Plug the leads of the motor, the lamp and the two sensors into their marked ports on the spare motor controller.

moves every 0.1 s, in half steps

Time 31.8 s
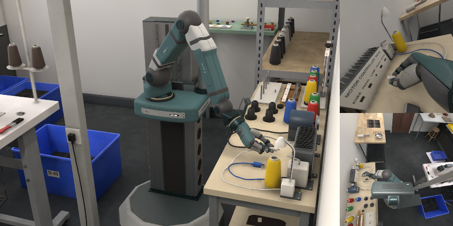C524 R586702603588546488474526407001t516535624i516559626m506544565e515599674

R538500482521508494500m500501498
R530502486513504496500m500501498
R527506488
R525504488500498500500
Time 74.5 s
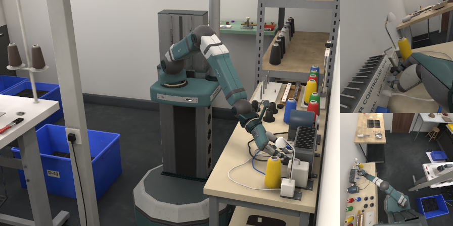C524 R594699590582549470458514410010t512529624i515563626m507545562e530618694

R461452511t501501500i500502499m500500502
R461464508500504500500t502501500m500497504
R466480504500504500500m500499505
R481494503t502500500m500499508
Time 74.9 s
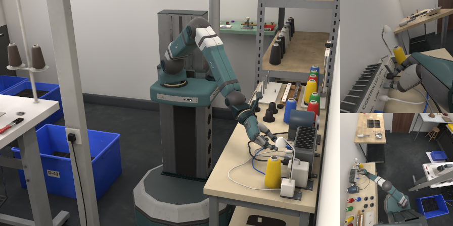C524 R586692591581549467456514412009t513530624i515564625m507543566e525611698

R494498503
hold
Rm499500502
R499500499t501492500i500507500m499500502
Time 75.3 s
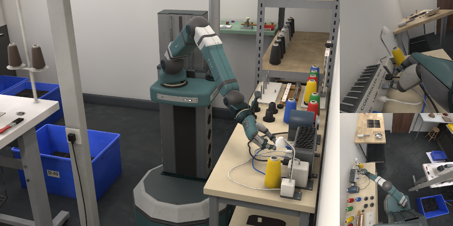C524 R585692591581549467455514412010t514530624i515565625m507544572e525610698

R489500488499502501500t501480500i500519500
R478498476496502504500t501479500i500520500m500500502
R466498463495502507500t500485500
R457496453494504508500
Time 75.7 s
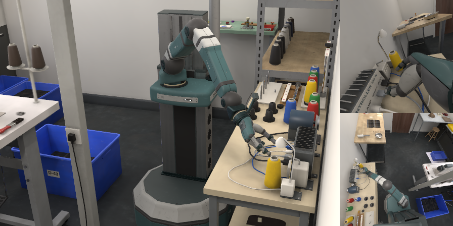C524 R580692586578551464454510412040t515509624i515585625m506543574e524612696

R451496447493504510500
R450496446493504510500
R450496446493504510500
R451496444493504507500
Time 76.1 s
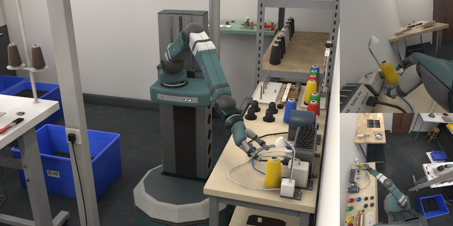C524 R571691576574554460451503413042t515508624i515586625m506543574e520616692

R463500448494504505500
R478502450497504503500
R503506456
R523510463500498500500
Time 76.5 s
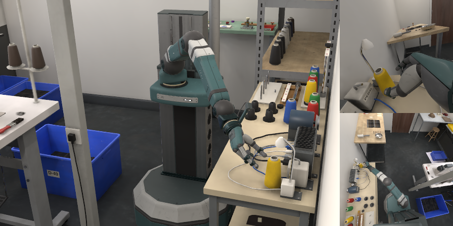C524 R568692564572555458449500414042t515508624i515586625m506543574e519622687

R537512472500496500500
R539510475500496500500
R536508480500496500500
R529508484
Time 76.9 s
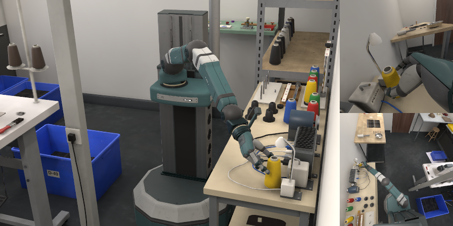C524 R575694560573555460452500412042t515508624i515586625m506543574e523631683

R516504491499498499500
hold
hold
hold
Rt500506500i500494500
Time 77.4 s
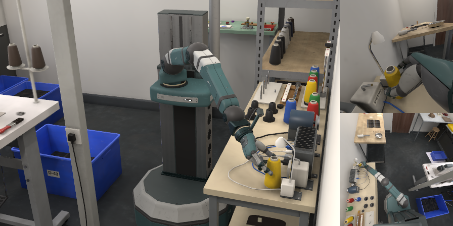C524 R577694559573555460452500412042t515508624i515586625m506543574e523634682

hold
Rt500506500i500494500
Rt500504500i500495500
Rt500503500i500495500
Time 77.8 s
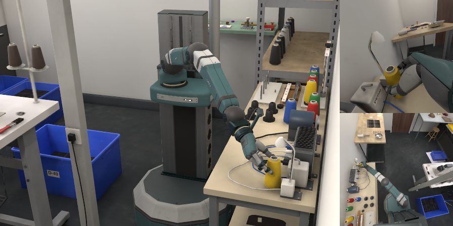C524 R577694559573555460452500412031t515514624i515578625m506543574e524634682

Rt500503500i500495500
Rt500503500i500496500
Rt500504500i500496500
Rt500504500i500501500
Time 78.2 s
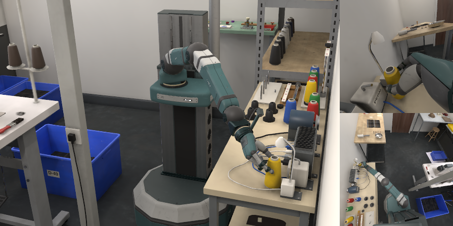C524 R577694559573555460452500412027t515517624i515575625m506543574e523634682

Rt500502500i500497500
Rt501509499i501490498m500500498
Rt501515497i502482496m500500497
R500496500t501517497i502482496m500500497
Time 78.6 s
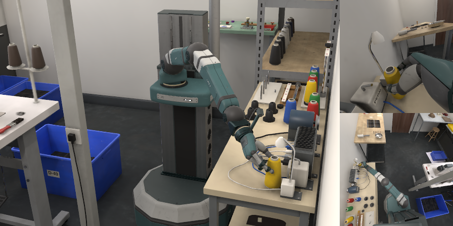C524 R577694559573555460452500412025t515519624i515573625m506544572e524634682

R499484501t501518496i502482496m500500497
R499466501t501518497i502482496m500500497
R497448503m500500497
R500438508m500500497
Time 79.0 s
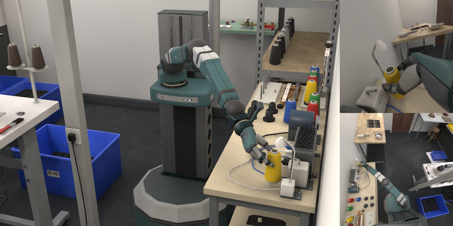C524 R577688559573555460452500412024t515519624i515573625m506544569e523630684

R505448528500498500500
R512464549500496500500m500500497
R521482573500494500500
R530492592500490500500t502518496m500500497
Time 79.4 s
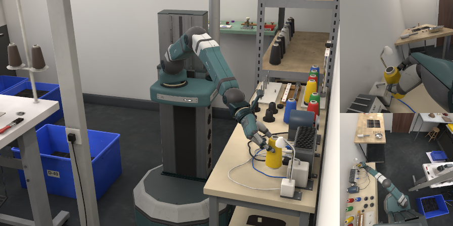C524 R580680571575555462455500411024t515519624i515573625m506544565e523619690

R534498605500490500500
R537500608501488501500
R542502605501488501500m500501499
R550502604500486500500
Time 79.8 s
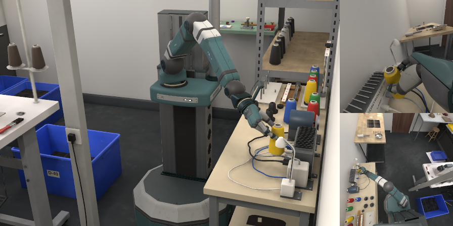C524 R587680592577555468462499407024t515519624i515573625m506544563e523607701

R554504603500486500500
R554504600501484501500
R551502591501486501500
R548502578501488499500
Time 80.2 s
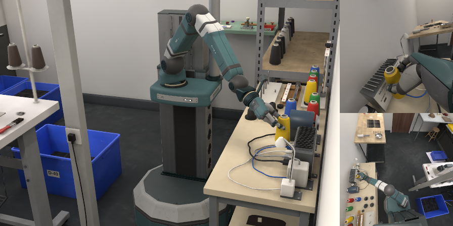C524 R597681612580555476472499404025t515519624i515573625m506545563e525600710

R536500559501490499500
R524500541500492500500
R515498522
hold
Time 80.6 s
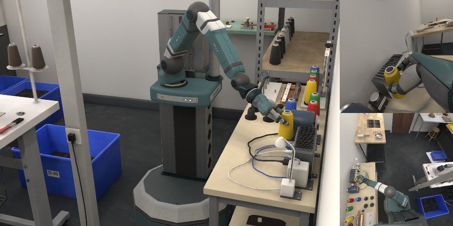C524 R601681619581555480476499403025t515519624i515573625m506545563e526598714

hold
hold
R500516500
R499536501
